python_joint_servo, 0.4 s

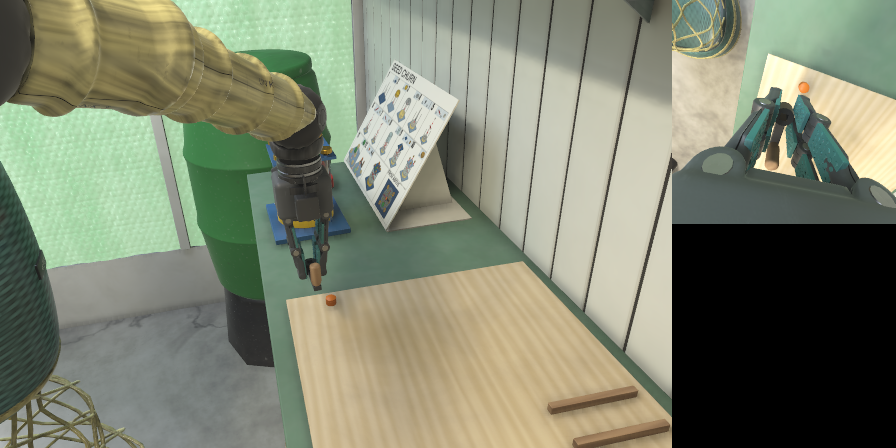R joints 145 41 38 121 -59 -64 -29, 616 -205 112, 1 0 -100, 99 -12 1, 18. Torso joints 525. Base. Camera 445 -900 555, 26 84 -47, 94 -33 -6
arm.servo_j([2.529, 0.709, 0.658, 2.104, -1.030, -1.123, -0.510])
arm.gripper.move(0.018)
torso.move(0.525)
base.move(0.000, 0.000, 0.000)

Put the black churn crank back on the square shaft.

arm.servo_j([2.525, 0.564, 0.778, 1.988, -0.882, -1.178, -0.498])
arm.gripper.move(0.000)
